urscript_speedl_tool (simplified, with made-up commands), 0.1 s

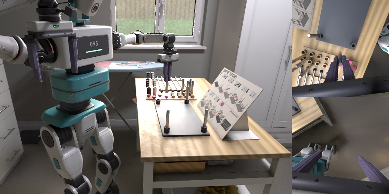R -292 187 683, 0 100 0, -54 0 -84, 128. L 144 387 1309, 1 100 1, -89 1 -46, 14. Base. Camera 553, 1 36 93, 100 -2 0

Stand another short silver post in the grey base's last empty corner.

right: speedl(in_tool([0.000, 0.000, 0.000, 0.00, 0.00, 0.00]), a=5)
right: rq_move(0)
left: speedl(in_tool([0.061, 0.193, 0.013, 0.00, 0.00, 0.00]), a=5)
left: rq_move(255)
set_base([0.000, 0.000, 0.00])
